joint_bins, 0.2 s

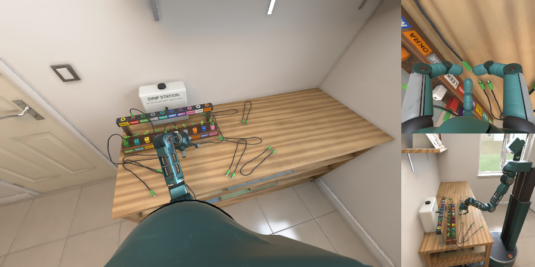R joints -8 19 105 -41 -91 -121, 549 -22 50, 25 -6 -97, -47 86 -17, 23, tips 0 -20 137, 17 10 136, -17 10 136. Torso joints 638. Base. Camera 105 -18 708, 62 -15 -77, -24 -97 0

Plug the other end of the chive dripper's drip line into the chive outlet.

129 135 119 130 119 131 41 128 128 128 128 128 128 128 128 128 128 128 128 128
